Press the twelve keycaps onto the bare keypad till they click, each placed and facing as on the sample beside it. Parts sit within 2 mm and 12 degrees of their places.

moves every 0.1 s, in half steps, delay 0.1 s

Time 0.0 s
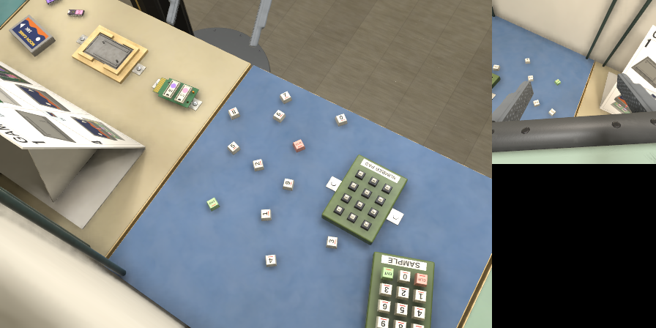C565 R472638361468550420407469517110e453550466

hold
B505500500
B518500500
B534500500
B545500501
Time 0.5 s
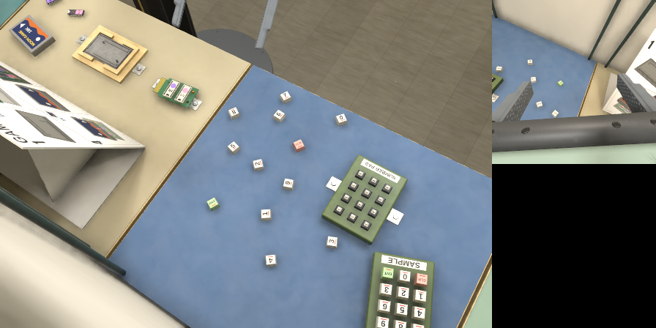C565 R476638359469550419406469517110e455550464

B546500501
B537500500
B521500500
hold
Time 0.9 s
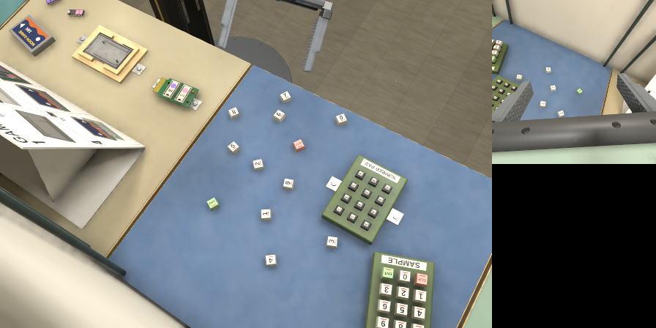C565 R492638348468550420407469517110e471550454

hold
hold
hold
hold
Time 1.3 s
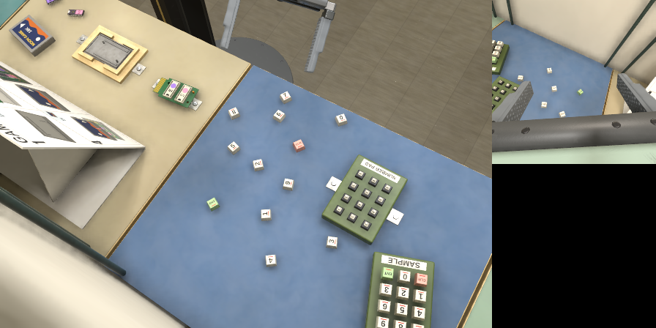C565 R491638349469550420407469517110e472550453

hold
R501504502500502500460
R501512504501504498460
R502528512504508493460
R501544518507512489460
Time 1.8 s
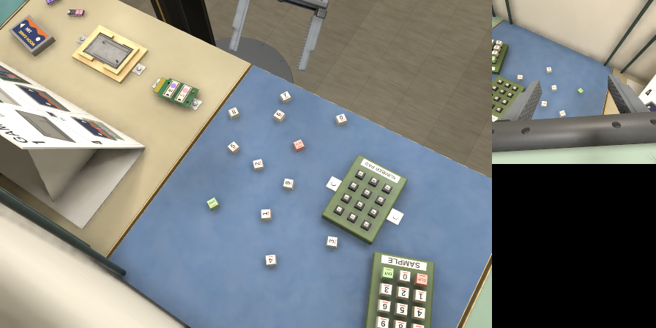C565 R491639349468551420407469518071e473550453

R504560526511518486468
R505574530511522482500
R506584534511524480500
R506590534511524480500
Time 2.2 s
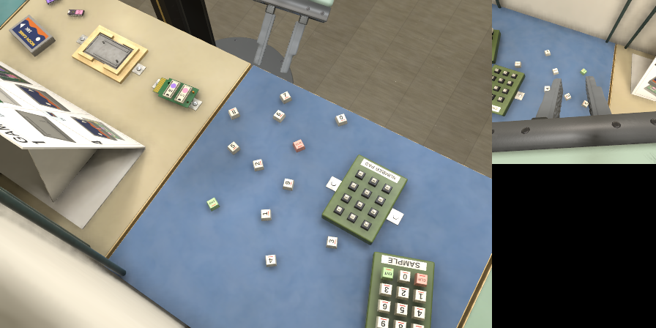C565 R492652354464560428407478529030e477552448

R506594534509526481500
R504594534509526481500
R504590534508526479500
R503582532506526479500
